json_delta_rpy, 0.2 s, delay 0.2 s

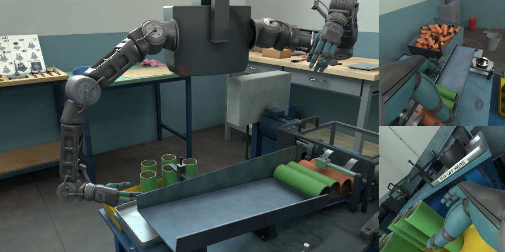R 221 -390 126, -27 94 -20, 96 28 1, 84, tips 15 -3 125, 21 96 125, 4 96 125, -13 97 122. L 411 185 579, -25 -32 -91, -84 54 4, 96, tips 15 12 123, 21 -106 124, 4 -106 125, -13 -107 122. Base. Camera 1274 -560 739, -88 33 -33, 35 94 -1

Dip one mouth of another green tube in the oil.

{"right": {"rotation": {"roll": 0.0, "pitch": 0.3, "yaw": 0.0}}}
